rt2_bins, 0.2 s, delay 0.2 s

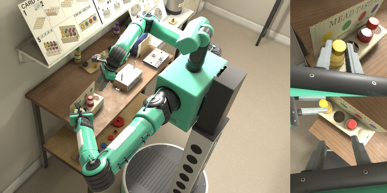R 425 211 244, 23 30 -93, 79 -61 0, 46. L 462 326 112, 68 -56 -47, -64 -77 -1, 24. Base. Camera -318 1137 1459, 32 -61 -73, -81 -57 13

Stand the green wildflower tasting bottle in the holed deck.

0 128 128 128 128 128 128 148 129 128 128 128 126 128 149 128 128 128
